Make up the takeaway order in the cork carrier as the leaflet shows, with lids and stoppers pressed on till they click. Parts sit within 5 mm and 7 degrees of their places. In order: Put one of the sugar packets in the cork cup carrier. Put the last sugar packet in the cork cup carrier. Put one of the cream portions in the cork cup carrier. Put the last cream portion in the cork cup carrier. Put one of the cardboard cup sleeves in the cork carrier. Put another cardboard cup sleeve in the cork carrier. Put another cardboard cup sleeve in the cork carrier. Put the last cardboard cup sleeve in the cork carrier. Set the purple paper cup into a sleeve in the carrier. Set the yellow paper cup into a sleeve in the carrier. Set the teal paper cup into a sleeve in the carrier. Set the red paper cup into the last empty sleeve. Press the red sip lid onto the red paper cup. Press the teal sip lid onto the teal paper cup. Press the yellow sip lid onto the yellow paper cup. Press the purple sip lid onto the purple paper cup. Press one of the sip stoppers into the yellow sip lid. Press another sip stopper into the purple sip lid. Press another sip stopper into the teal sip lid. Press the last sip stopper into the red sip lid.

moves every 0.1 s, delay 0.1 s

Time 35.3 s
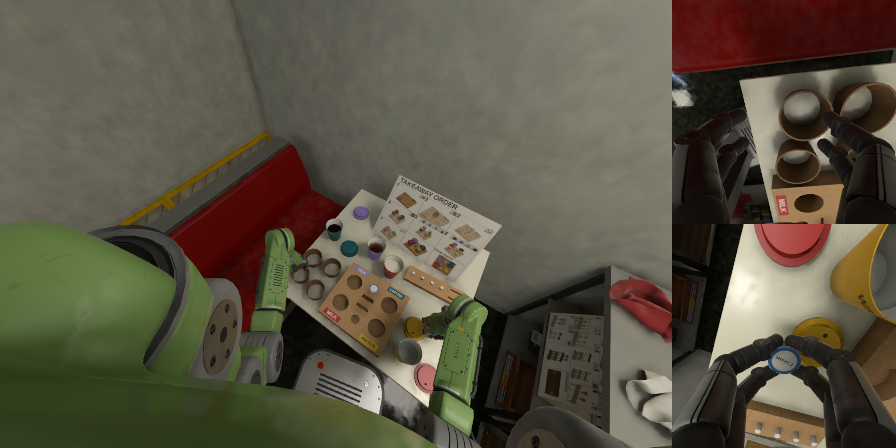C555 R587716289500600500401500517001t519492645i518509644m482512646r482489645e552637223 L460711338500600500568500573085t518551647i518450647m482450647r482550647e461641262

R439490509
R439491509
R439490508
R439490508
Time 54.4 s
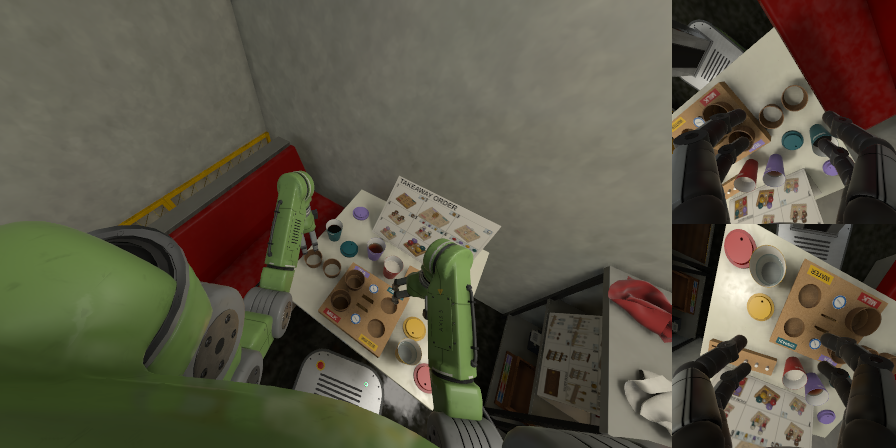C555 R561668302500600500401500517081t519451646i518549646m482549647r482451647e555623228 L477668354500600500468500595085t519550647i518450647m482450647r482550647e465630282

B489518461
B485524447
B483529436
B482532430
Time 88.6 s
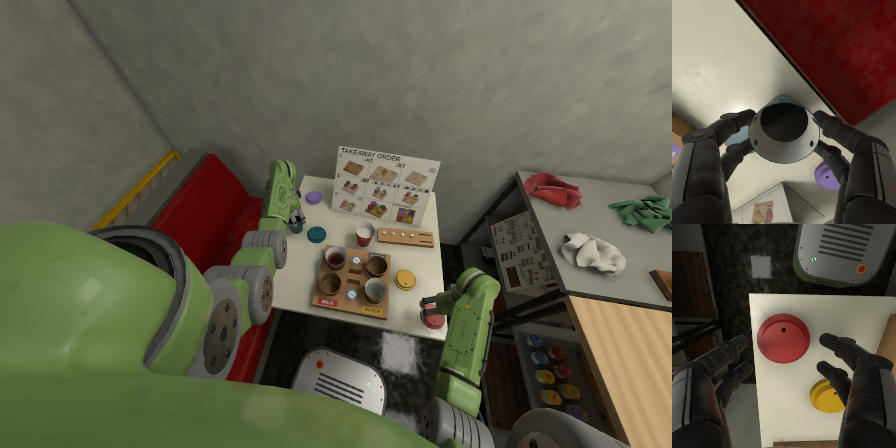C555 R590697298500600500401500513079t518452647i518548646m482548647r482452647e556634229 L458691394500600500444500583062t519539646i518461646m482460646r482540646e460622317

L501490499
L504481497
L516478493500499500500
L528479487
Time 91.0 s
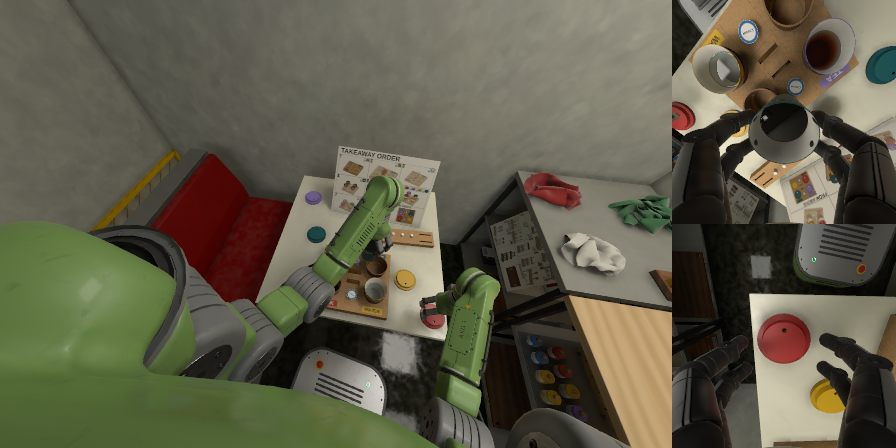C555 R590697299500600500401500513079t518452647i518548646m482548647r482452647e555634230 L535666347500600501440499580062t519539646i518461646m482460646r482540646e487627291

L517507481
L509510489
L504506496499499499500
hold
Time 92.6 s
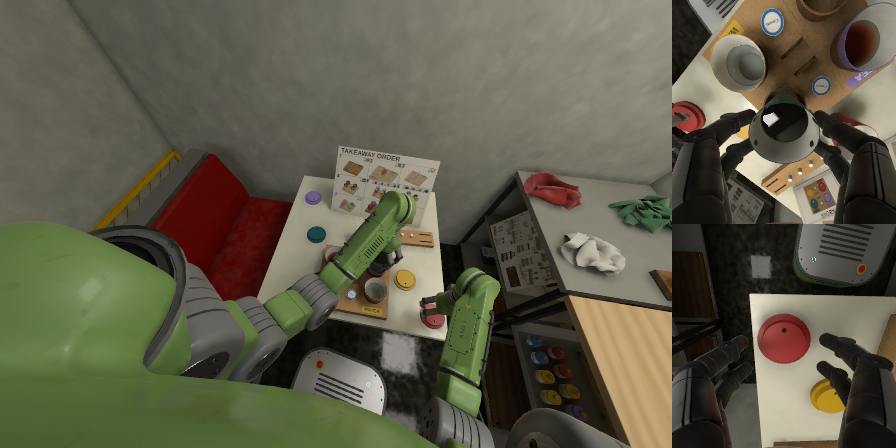C555 R590697299500600500401500513079t518452647i518548646m482548647r482452647e555634230 L542674341500600499440500580062t519539646i518461646m482460646r482540646e489630288

L499526499
L499524499
L499520499
L499516499
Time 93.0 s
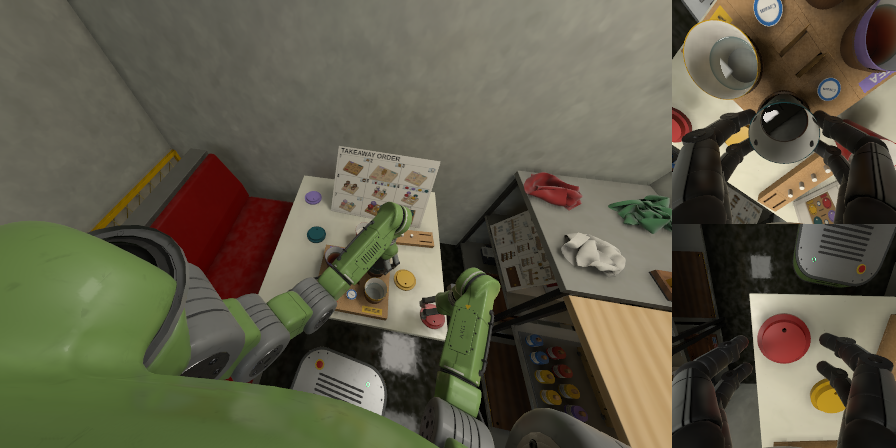C555 R590697299500600500401500513079t518452647i518548646m482548647r482452647e555634230 L542685341500600500440500580062t519539646i518461646m482460646r482540646e488634287

L499512499
L499508499t499494500i501509499m501510499r501490499
L499503500t500498500i500503500m500503500r500496500
Lt500501500i500499500m500499500r500501500
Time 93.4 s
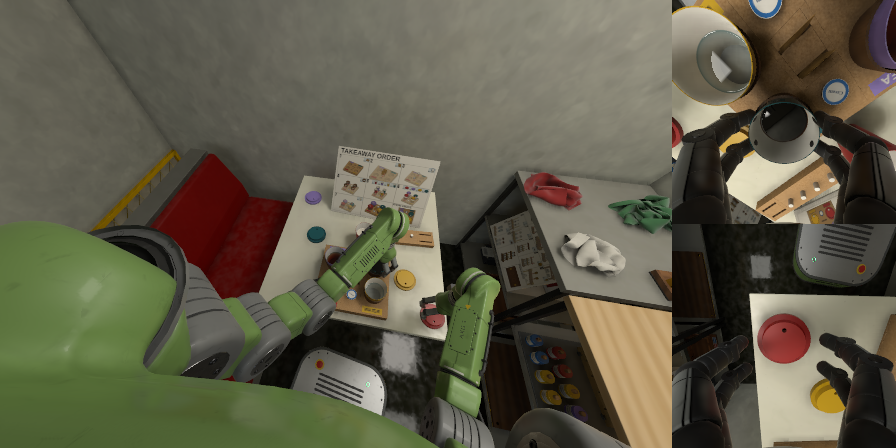C555 R590697299500600500401500513079t518452647i518548646m482548647r482452647e555634230 L542690341500600500440500580062t519539646i518461646m482460646r482540646e488635286

Lt500501500i500499500m500499500r500501500
Lt500502500i500498500m500498500r500502500
Lt500503500i500498500m500498500r500502500
Lt500506500i500494500m500494500r500506500
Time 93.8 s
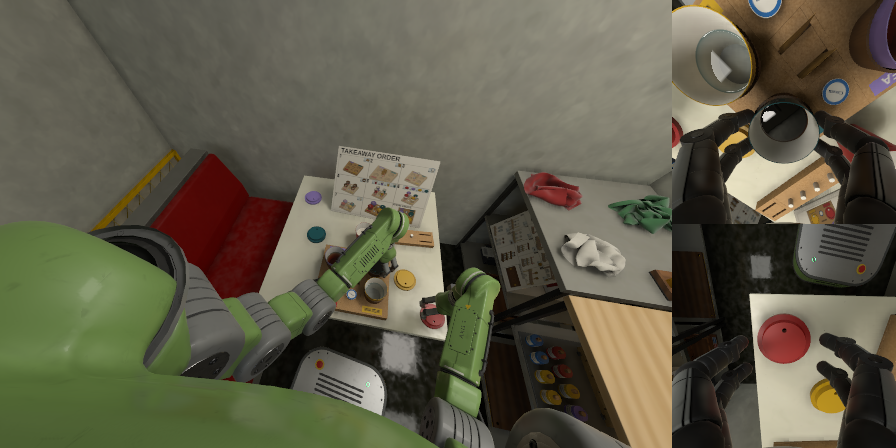C555 R590697299500600500401500513079t518452647i518548646m482548647r482452647e555634230 L542690341500600500440500580066t519541647i518459646m482458646r482542647e488635287

L499499499i500494500
Lm500496500r500503500
Li500498500m500499500r500501500
hold
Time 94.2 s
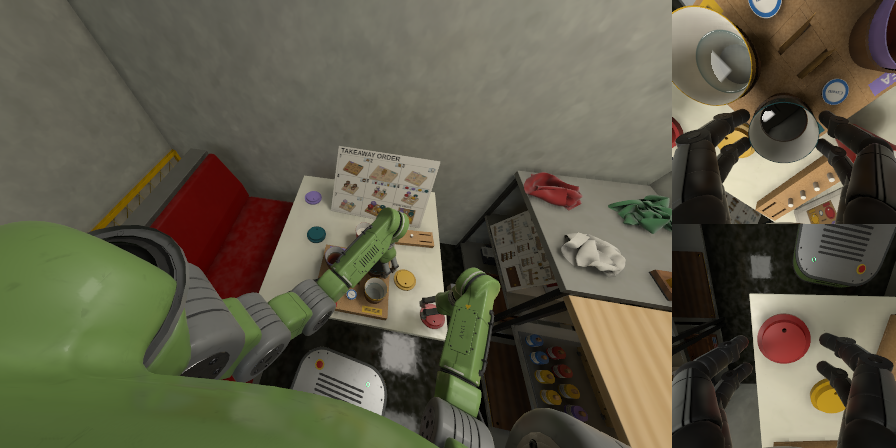C555 R590697299500600500401500513079t518452647i518548646m482548647r482452647e555634230 L542689341500600500440500580077t519546647i518453646m482453647r482547647e488635287

L499498499
L499489499
L498480502t499502500i500498500m500498500r500502500
L495477517
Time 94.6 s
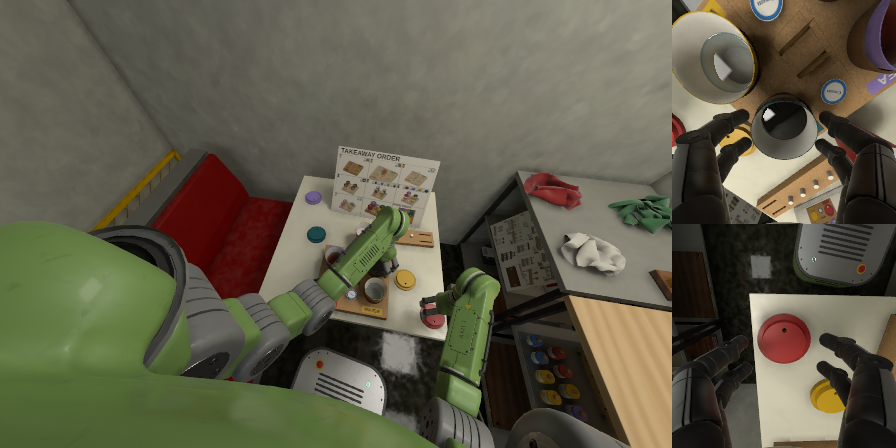C555 R590697299500600500401500513079t518452647i518548646m482548647r482452647e555634230 L542687341500600500440500580078t519547647i518453646m482453647r482547647e488635286

L491480533
L489486546t500501500
L487493552
L486498552
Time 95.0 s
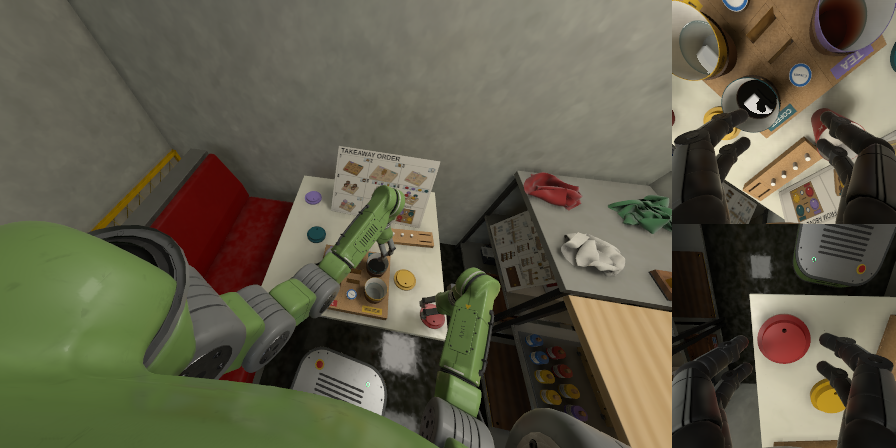C555 R590697299500600500401500513079t518452647i518548646m482548647r482452647e555634230 L538680356500600500440500580081t518549647i518452646m482451647r482549647e490630295

L487499549
L490499538
L493498525
L496499512
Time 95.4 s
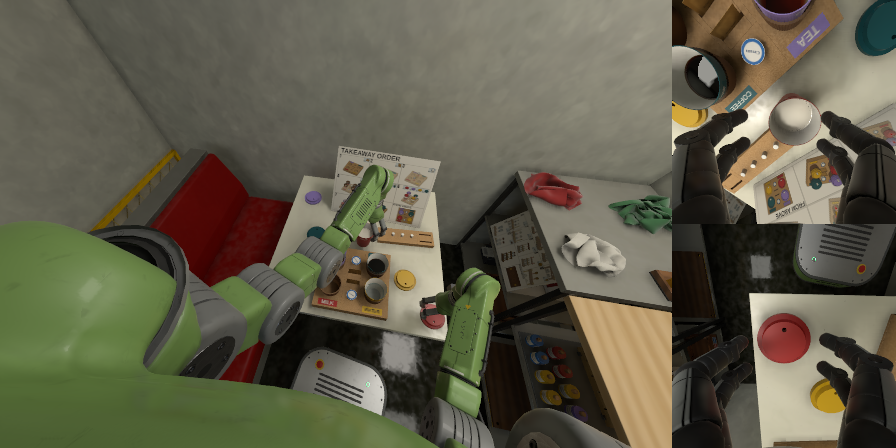C555 R590697298500600500401500513079t518452647i518548646m482548647r482452647e555634229 L533680374500600499440500580081t518549647i518452646m482451647r482549647e492621308

hold
hold
L499499499
L499501499
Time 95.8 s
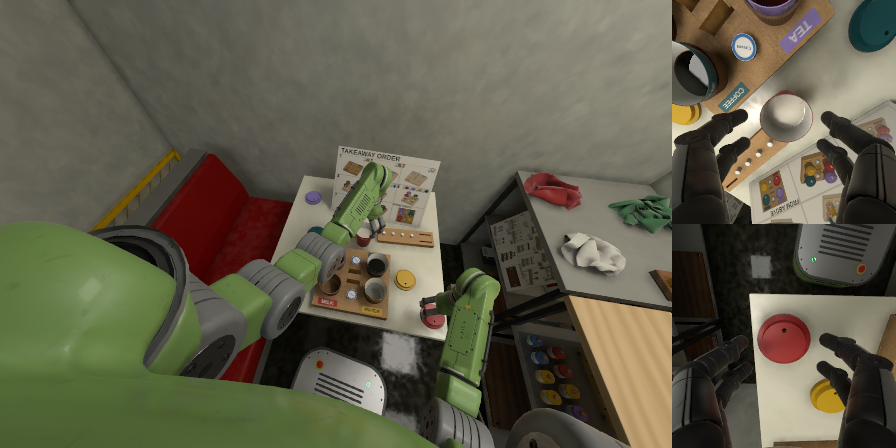C555 R590697299500600500401500513079t518452647i518548646m482548647r482452647e555634229 L533680377500600500440500580081t518549647i518452646m482451647r482549647e492619311

L498509501
L498518502
L499521502
L499519500t500497500i500503500m500503500r500497500
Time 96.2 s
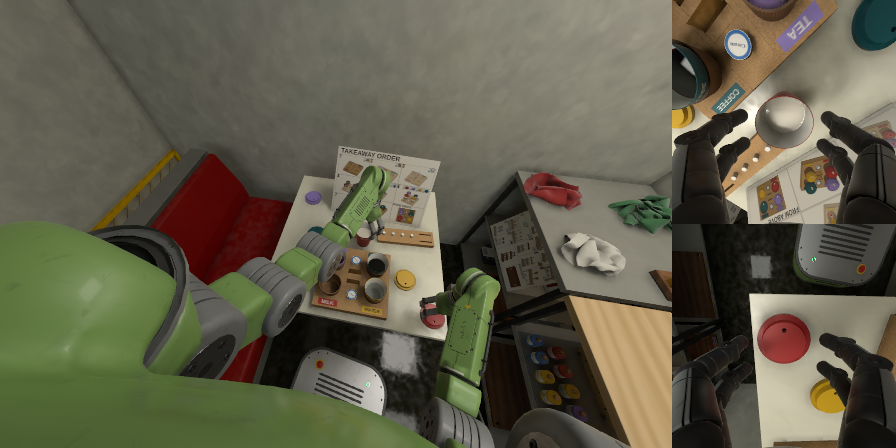C555 R590697299500600500401500513079t518452647i518548646m482548647r482452647e555634229 L532685377500600500440500580081t518549647i518452646m482451647r482549647e492619311

L499513499t500491500i500509500m500509500r500492500
L499508498t500488500i500512500m500512500r500488500
L499504499i500511500m500512500r500488500
Lt500496500i500501500m500501500r500495500
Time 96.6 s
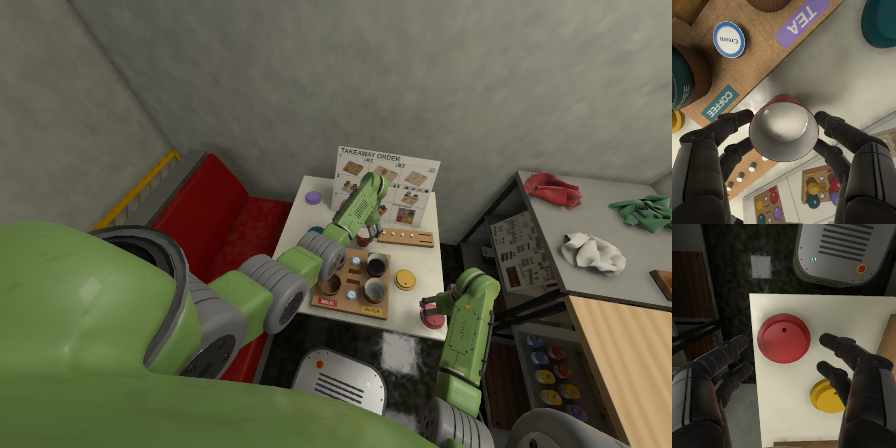C555 R590697299500600500401500513079t518452647i518548646m482548647r482452647e555634229 L532690377500600500440500580065t518540647i518459646m482459647r482541647e492619311

Li500505500m500505500r500495500
Lt500493499i500512499m500511499r500489499
Lt500490499i500518498m500518498r500484498
hold
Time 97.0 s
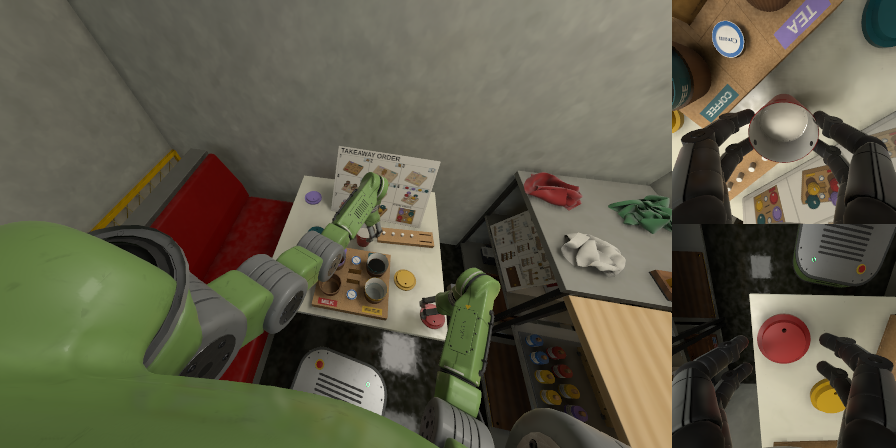C555 R590697299500600500401500513079t518452647i518548646m482548647r482452647e555634229 L532690377500600500440500580063t518539647i518460647m482460647r482540647e493619312

L499499499i500516498
L499491499m500515498
L499481499
L499469498
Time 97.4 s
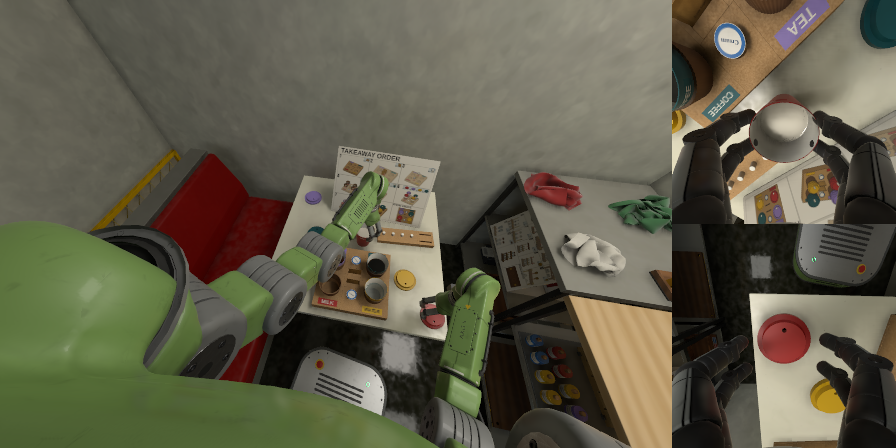C555 R590697298500600500401500513079t518452647i518548646m482548647r482452647e555634229 L532688377500600500440500580062t519539647i518461647m482461647r482540647e492620311

L498462496
L495459491
L491460485
L486465478
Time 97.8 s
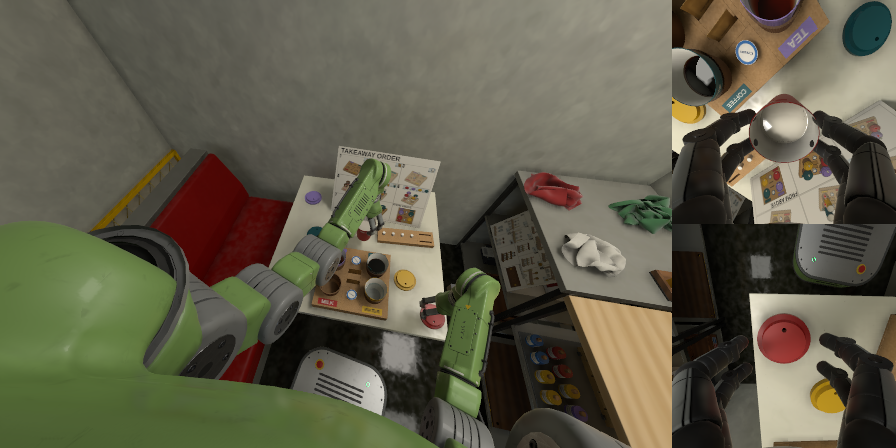C555 R590697298500600500401500513079t518452647i518548646m482548647r482452647e555634229 L531673375500600501440500580062t519539647i518461647m482461647r482540647e491620309

L481471472
L478480467499499501500
L477487464
L476493463
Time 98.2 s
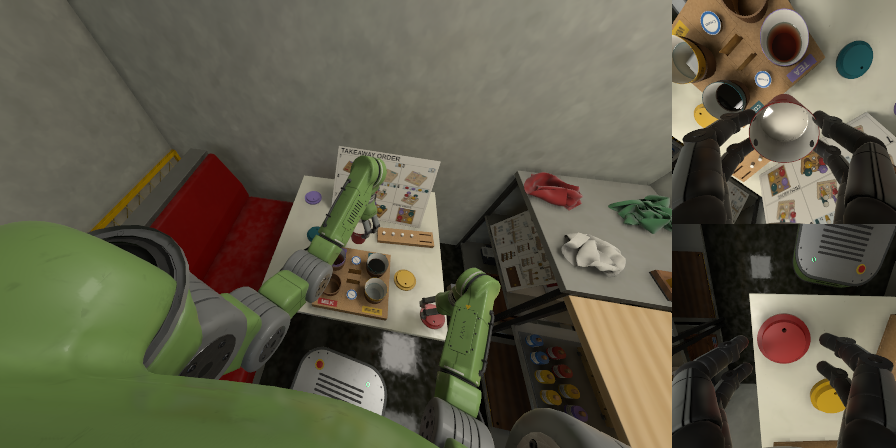C555 R590697298500600500401500513079t518452647i518548646m482548647r482452647e555634229 L523663363500600501439499579062t519539647i518461647m482461647r482540647e486624301

L476495462499499500500
L476496462
L475496462498499501500
L475496462
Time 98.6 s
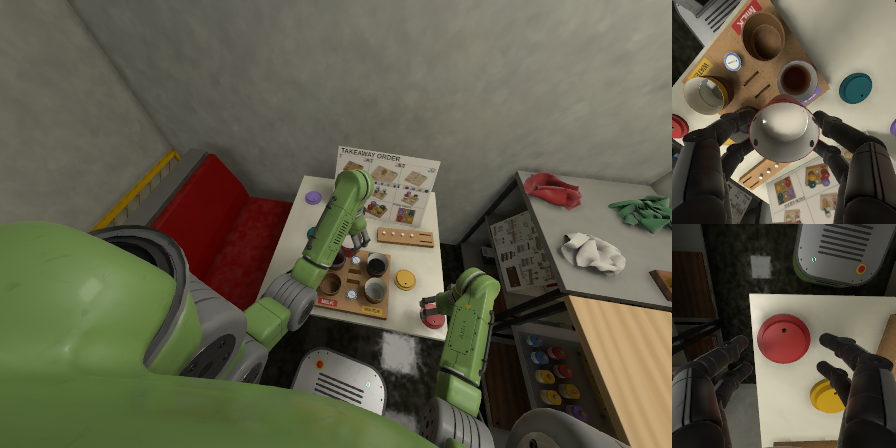C555 R590697299500600500401500513079t518452647i518548646m482548647r482452647e555634230 L514661348501600501438500579062t519539647i518461647m482461647r482540647e477627287

L476497462499499501500
L476500463
L476505464499499501500
L479513468
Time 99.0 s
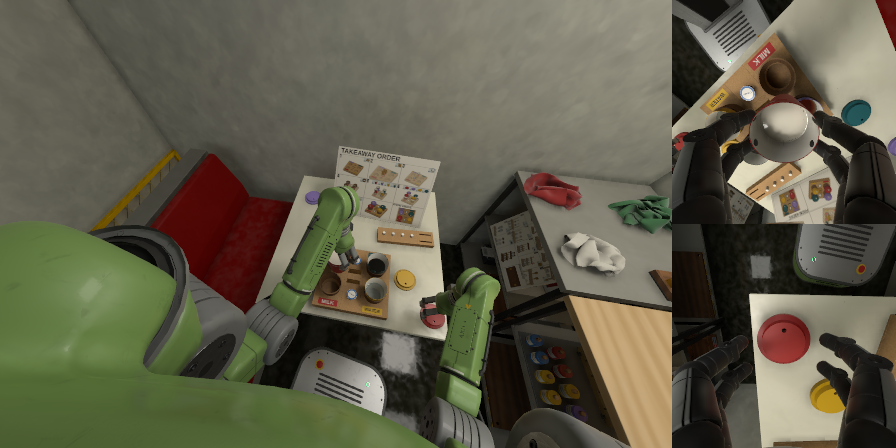C555 R590697299500600500401500513079t518452647i518548646m482548647r482452647e555634230 L504660332501600501437500578062t519539647i518461647m482461647r482540647e468626272

L484520475
L490521485
L495517493
L499510497
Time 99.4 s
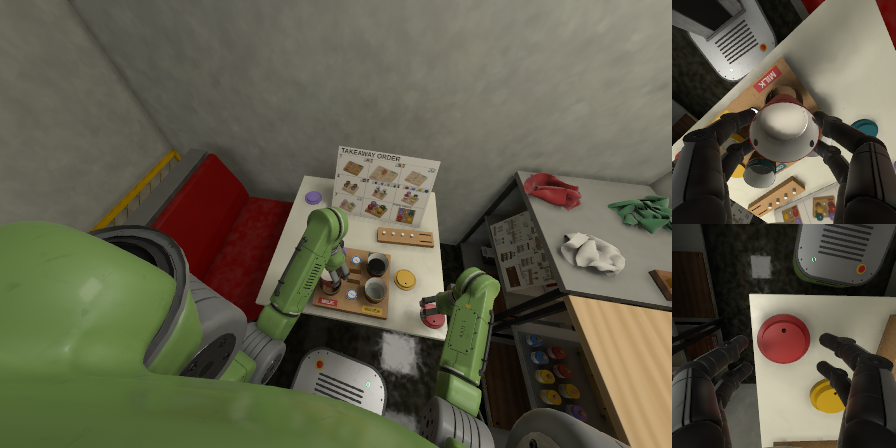C555 R590697299500600500401500513079t518452647i518548646m482548647r482452647e556634230 L498668324500600500437500578062t519539647i518461647m482461647r482540647e462631262

hold
hold
L499499499
L499500499
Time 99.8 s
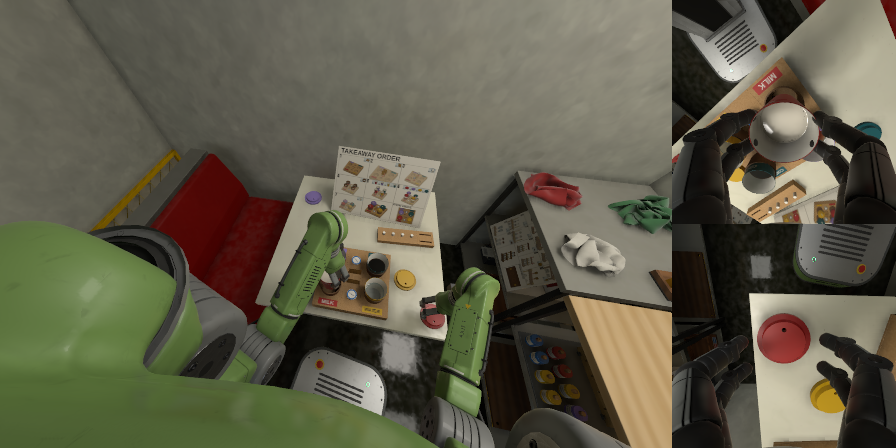C555 R590697299500600500401500513079t518452647i518548646m482548647r482452647e556634230 L498669323500600500437500578062t519539647i518461647m482461647r482540647e462633261

L499506500
L500514500e498505497
L500521499
L500525499
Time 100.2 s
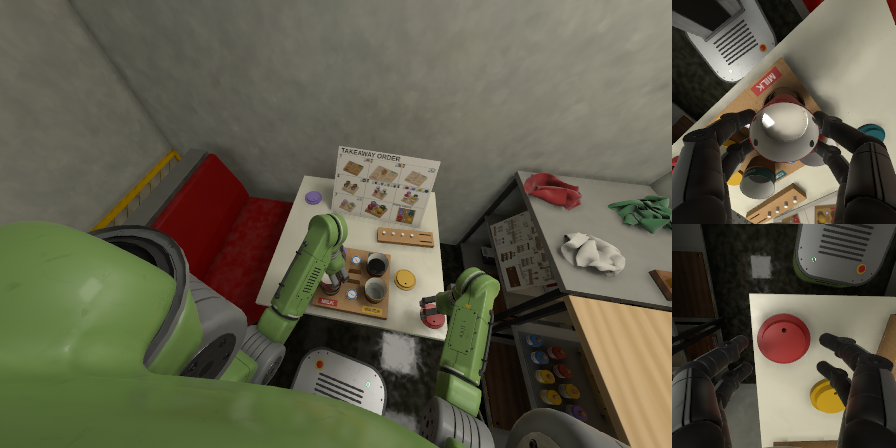C555 R590697299500600500401500513079t518452647i518548646m482548647r482452647e556634230 L498674323500600500437500578062t519539647i518461647m482461647r482540647e462634261

L499526499
L499525499
L499521499
L499516499
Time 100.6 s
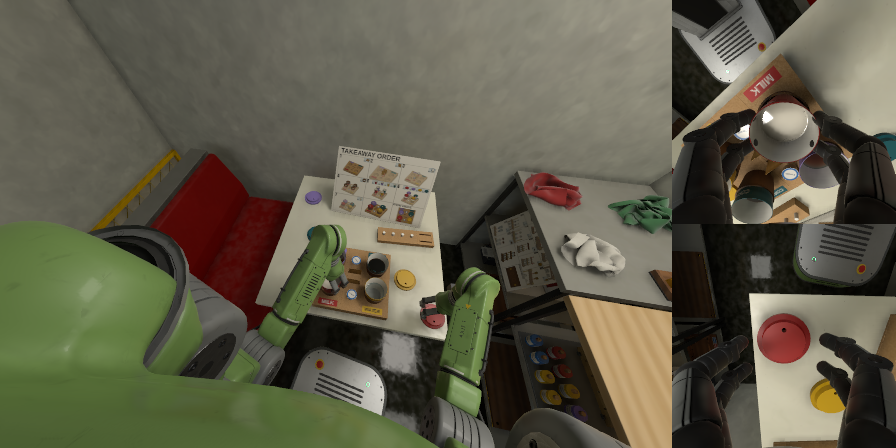C555 R590697299500600500401500513079t518452647i518548646m482548647r482452647e556634230 L498685324499600499437500578062t519539647i518461647m482461647r482540647e461638259

L500511499
L500508498t500493499i500511499m500511499r500488499
Lt500498500i500504500m500504500r500496500
L499500499t500501500i500499500m500499500r500501500
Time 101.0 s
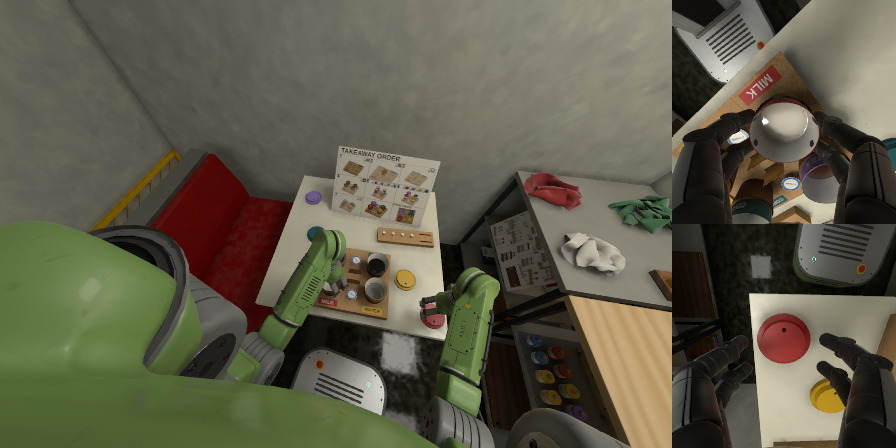C555 R590697299500600500401500513079t518452647i518548646m482548647r482452647e556634230 L498689324500600500437500578062t519539647i518461647m482461647r482540647e460640258

Lt500501500i500499500m500499500r500501500
Lt500502500i500498500m500498500r500502500
Lt500502500i500498500m500498500r500502500
Lt500506500i500494500m500494500r500506500
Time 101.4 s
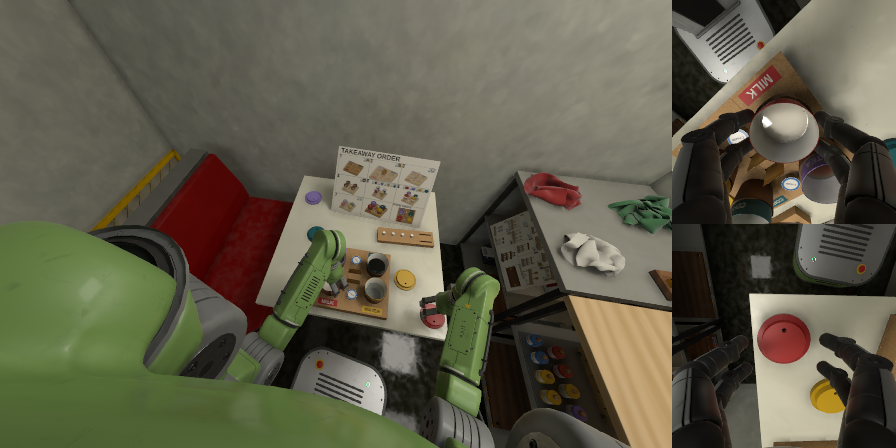C555 R590697299500600500401500513079t518452647i518548646m482548647r482452647e556634230 L498690324500600500437500578067t519541647i518459647m482458647r482542647e460640258

Lr500505500
Lr500503500
hold
hold
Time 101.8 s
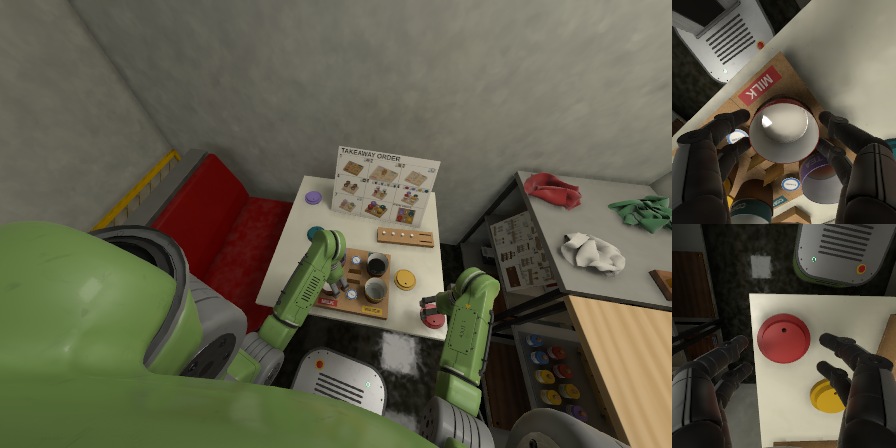C555 R590697299500600500401500513079t518452647i518548646m482548647r482452647e556634230 L498690324500600500437500578077t519547647i518454647m482453647r482547647e460640258

R500509501 L500488499
R501519502 L497478501500498500500t500501500i500499500m500499500r500501500
R500522501 L485474510500491500500
R500519499t500503500i500497500m500497500r500503500 L470477521500483500500
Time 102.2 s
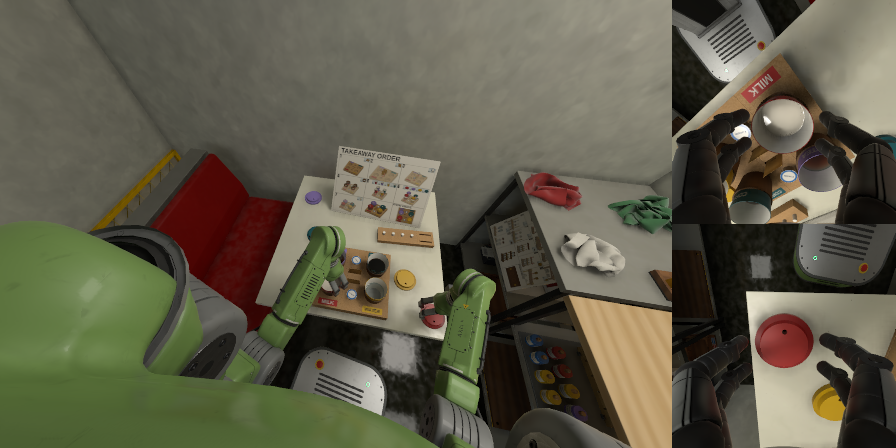C555 R590702300500600500401500513079t518452647i518548646m482548647r482452647e556635231 L497684324500600500435500576078t519547647i518453647m482453647r482547647e460639259

R499513499t500508500i500491500m500492500r500508500 L458483529500477500500i500499500
R499509499t500512500i500488500m500488500r500512500 L452490532500473500500
Rt500511500i500489500m500489500r500511500 L448494531500472501500
R499501499t500503500i500494500m500494500r500506500 L446494528500472501500
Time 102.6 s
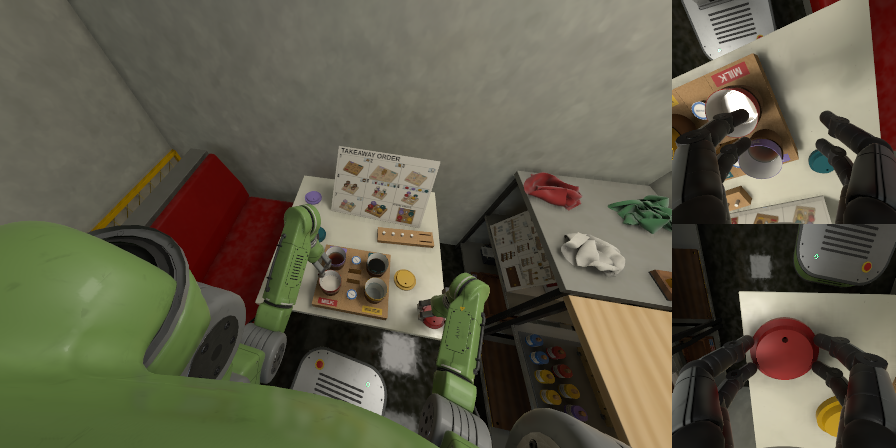C555 R590707300500600500401500513063t518461647i518540646m482541647r482459647e556637231 L480678336501600500413501550079t519547647i518452647m482452647r482548647e462637264

Rt500506499i500487498m500488498r500513498 L444494524500471501500
Rt500511497i500479496m500480496r500521496 L442494519500471501500
Rt500512498i500478496m500479496r500523496 L443495515500472501500
L446495511501474501500
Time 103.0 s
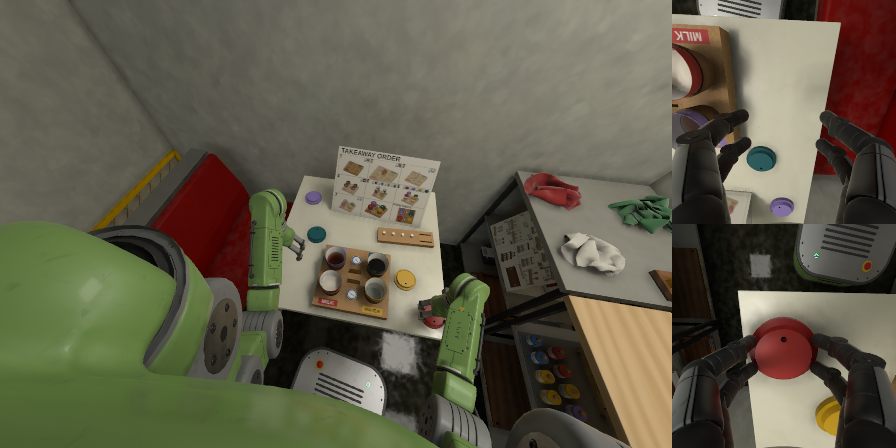C555 R590707300500600500401500513060t518463646i518539647m482539647r482459647e556637231 L456675346501600499401501511079t519547647i518452647m482452647r482548647e461636272

Rt500512498 L457496508501480502500
L470497504500486502500
L485498502500493501500
hold
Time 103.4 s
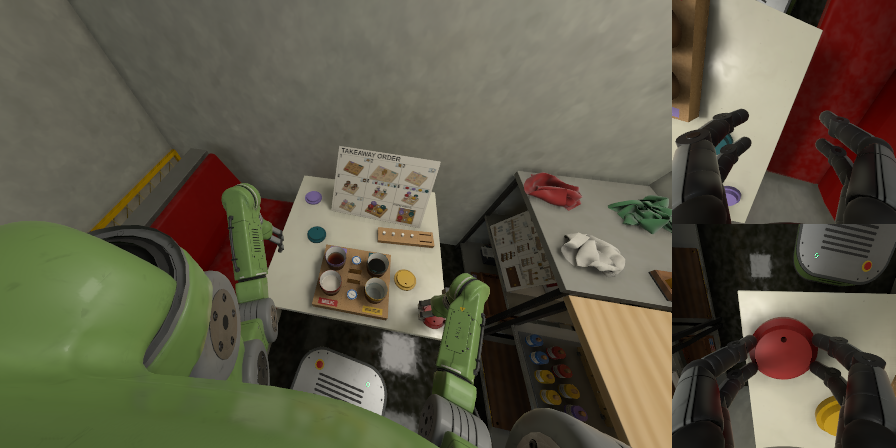C555 R590707300500600500401500513060t518463646i518539647m482539647r482459647e556637231 L440674349500600500401500484079t519547647i518452647m482452647r482548647e457635277

hold
hold
hold
hold
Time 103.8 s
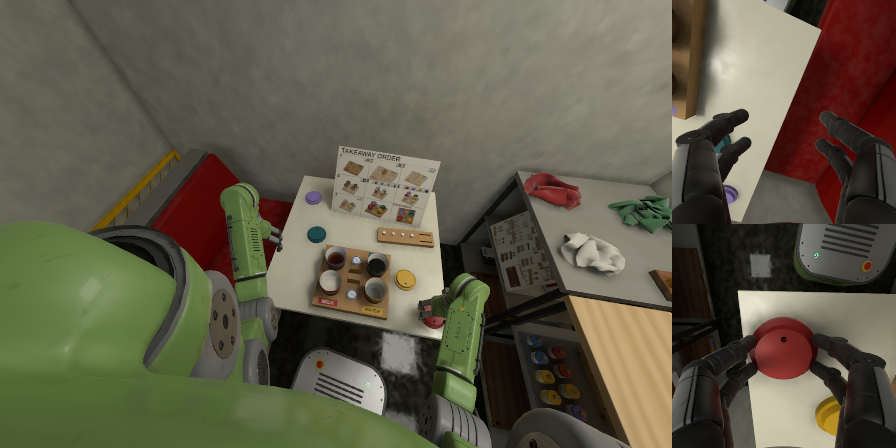C555 R590707300500600500401500513060t518463646i518539647m482539647r482460647e556637231 L440674349500600500401500484079t519547647i518452647m482452647r482548647e457635278

L501499499
hold
L501499499
hold
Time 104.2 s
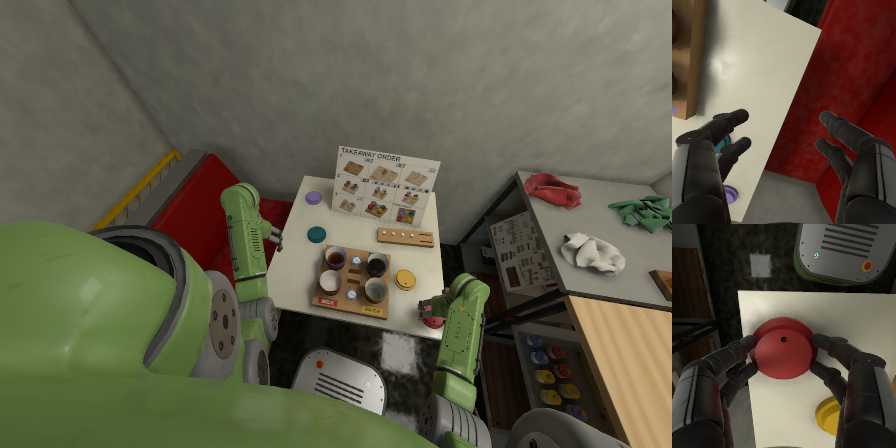C555 R590707300500600500401500513060t518463646i518539647m482539647r482459647e556637231 L440674349500600500401500484079t519547647i518452647m482452647r482548647e457635278

hold
R500489499
R500474499
R498456500
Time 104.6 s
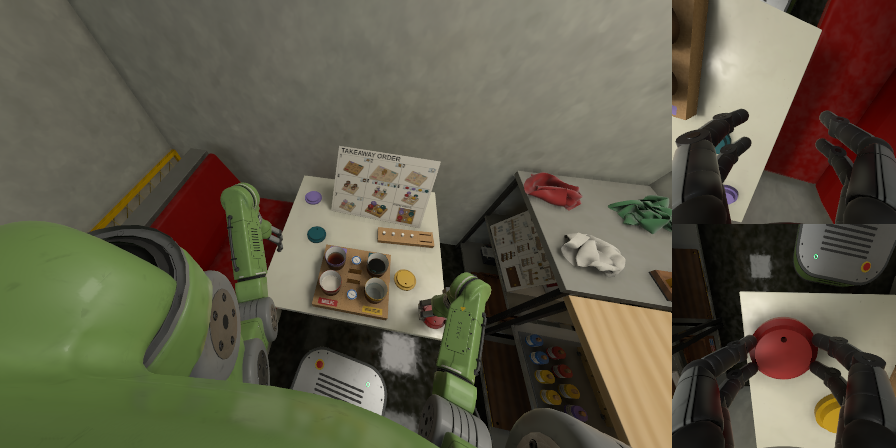C555 R590704300500600500401500513060t518463646i518539647m482539647r482460647e556636231 L440674349500600500401500484079t519547647i518452647m482452647r482548647e457635278

R492447500
R479447505
R464455509
R451470513
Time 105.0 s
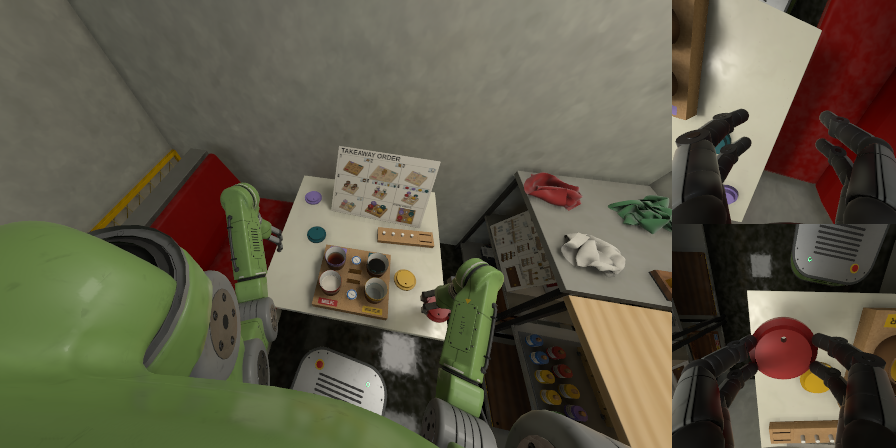C555 R584684301500600501401500513060t518463646i518539647m482539647r482459647e555632230 L440674349500600500401500484079t519547647i518452647m482452647r482548647e457635278

R443485515
R439494516
R438498515
R438499515
